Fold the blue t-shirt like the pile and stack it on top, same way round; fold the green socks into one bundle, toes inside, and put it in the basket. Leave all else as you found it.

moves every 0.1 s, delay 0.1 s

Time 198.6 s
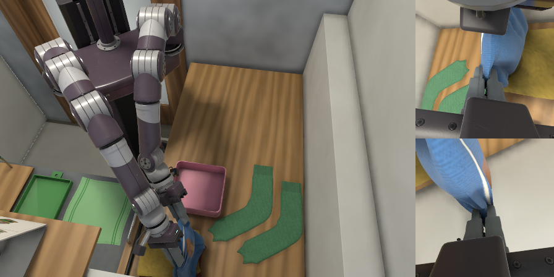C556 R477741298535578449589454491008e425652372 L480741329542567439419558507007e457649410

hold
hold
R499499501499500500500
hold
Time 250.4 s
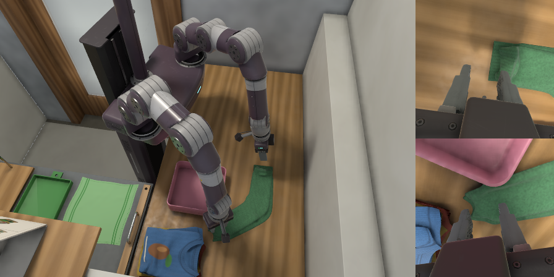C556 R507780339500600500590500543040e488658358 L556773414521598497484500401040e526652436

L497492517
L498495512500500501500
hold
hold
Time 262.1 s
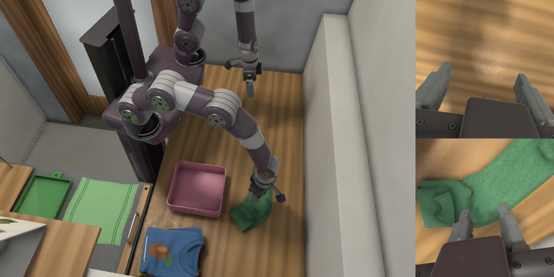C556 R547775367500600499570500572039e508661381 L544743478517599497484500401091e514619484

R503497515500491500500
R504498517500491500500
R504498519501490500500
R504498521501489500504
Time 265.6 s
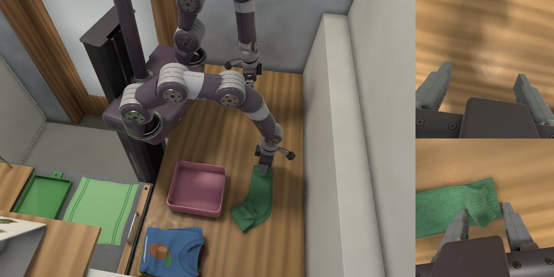C556 R555780401500600500524500597051e514665403 L544743478517599497484500401091e514619484

R499509494
R499510495
R499511497
R499511498
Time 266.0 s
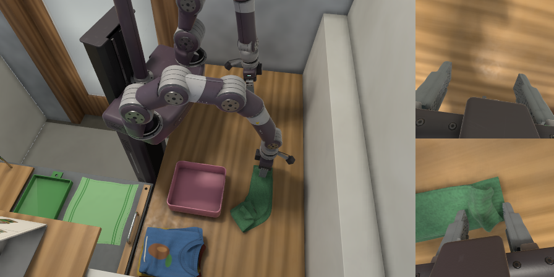C556 R555784399500600500524500597051e515669401 L544743478517599497484500401091e514619484

R499510498
R499509499
R499507500
R499505500
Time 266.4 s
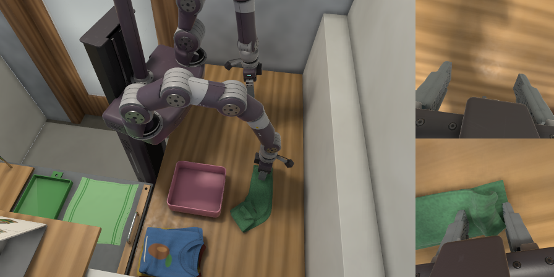C556 R555789398499600500524500597051e516673401 L544743478517599497484500401091e514619484

hold
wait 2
R499501500
R499502500
hold
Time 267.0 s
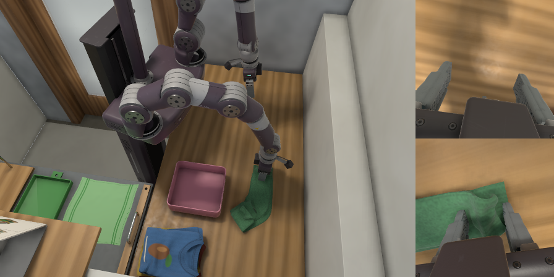C556 R555790398500600500524500597051e516674401 L544743478517599497484500401091e514619484

R499501500
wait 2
R499501499
R499501498500500499495
R498501497
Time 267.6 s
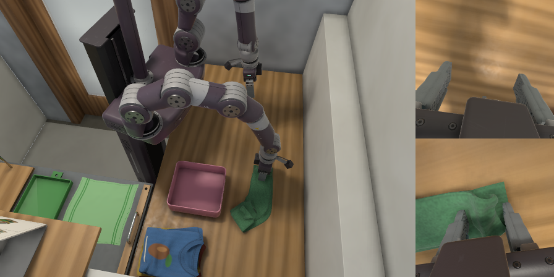C556 R555790398500600500524501597051e516674401 L544743478517599497484500401091e514619484

R498501497501500500494
R498501497
R498501497500500500495
R497501497
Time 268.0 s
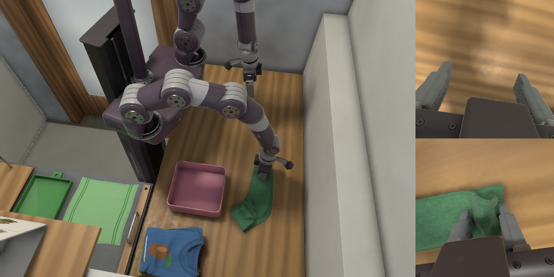C556 R555790397500600500524500597040e516674400 L544743478517599497484500401091e514619484

R497501497500500500494
R497501497
R498501497500500500495
R498501496
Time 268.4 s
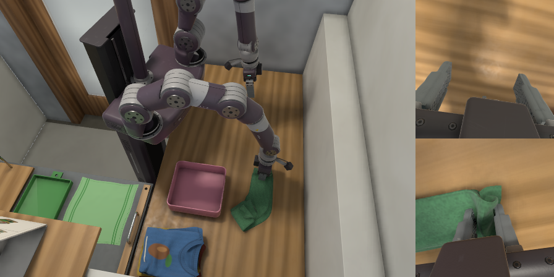C556 R554790396500600499524501597029e516674400 L544743478517599497484500401091e514619484

R498501497501500500494
R498501497
R498501497500500500494
R497501497
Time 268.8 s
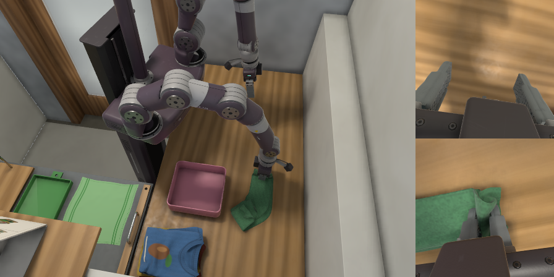C556 R554790395500600500524500597018e516674399 L544743478517599497484500401091e514619484

R497501497500500500495
R498501497
R498501497
hold
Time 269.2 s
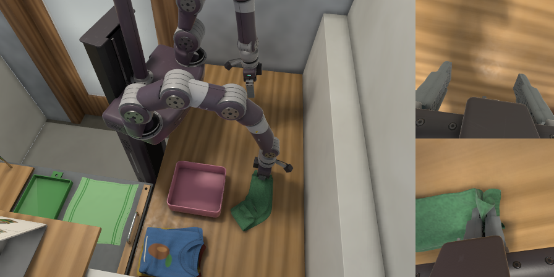C556 R554790394500600500524500597008e516674398 L544743478517599497484500401091e514619484

hold
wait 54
R498500499
R498498499500501500500
R498494498500502500500
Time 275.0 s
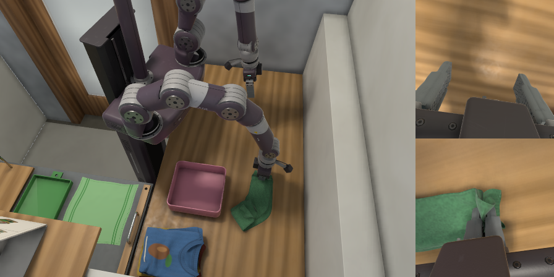C556 R553790394500600500524500597008e516674398 L544743478517599497484500401091e514619484

R499491498500503500500
R498488498500504500500
R497486497500504500500
R496484495500504500500
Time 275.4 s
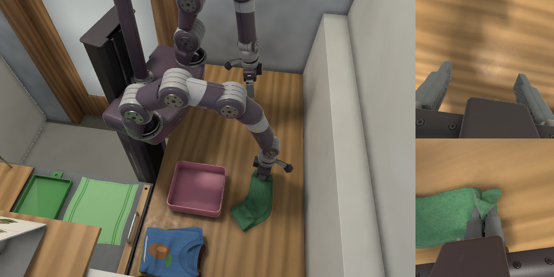C556 R553786393500600500529500596008e515671397 L544743478517599497484500401091e514619484

R496483493500505500500
R494482490500506500500
R492482488500506500500
R491481486500506501500
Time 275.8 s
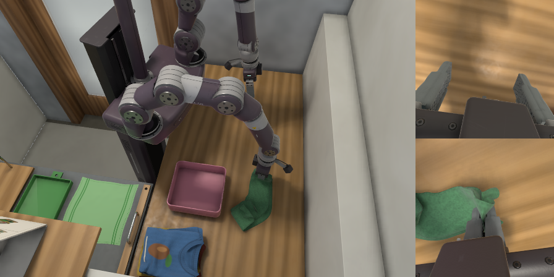C556 R552780390500600500536500593008e513664396 L544743478517599497484500401091e514619484

R490482483500507501500
R489483481500507500500
R488485479500507500500
R487487476500508500500
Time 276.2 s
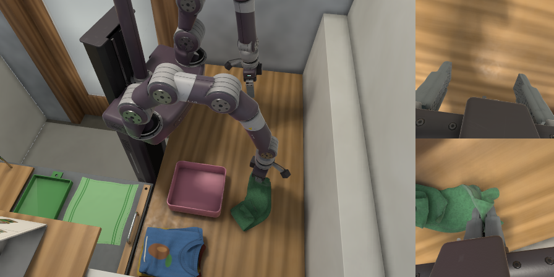C556 R547772382501600500546500589008e509657391 L544743478517599497484500401091e514619484

R486490475500508500500
R485494475500507501500
R486496476500507501500
R487500477500508500500
